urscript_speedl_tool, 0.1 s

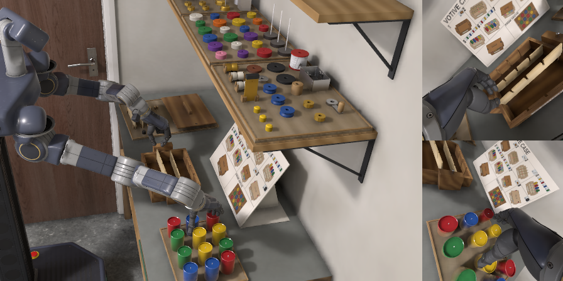R 24 1078 1130, 0 100 0, 55 0 84, 96, tips 15 -12 123, 21 106 124, 4 106 125, -13 107 122, -28 104 102. L -152 1084 1570, -2 100 0, -99 -2 -12, 15, tips 16 -32 124, 23 -62 125, 6 -62 125, -10 -40 66, -22 -39 60. Base. Camera 2026, 3 56 83, 100 -5 0

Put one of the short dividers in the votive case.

speedl(in_tool([0.000, 0.000, 0.000, 0.00, 0.00, 0.00]), a=5) # right
rq_move(0) # right
set_thumb([0.000, 0.000, 0.000]) # right
set_index([0.000, 0.000, 0.000]) # right
set_middle([0.000, 0.000, 0.000]) # right
set_ring([0.000, 0.000, 0.000]) # right
set_little([0.000, 0.000, 0.000]) # right
speedl(in_tool([-0.230, 0.039, -0.004, 0.00, 0.00, 0.00]), a=5) # left
rq_move(213) # left
set_thumb([0.000, 0.000, 0.000]) # left
set_index([-0.004, -0.012, 0.000]) # left
set_middle([0.000, 0.000, 0.000]) # left
set_ring([0.000, 0.000, 0.000]) # left
set_little([0.000, 0.000, 0.000]) # left
set_base([0.000, 0.000, 0.00])
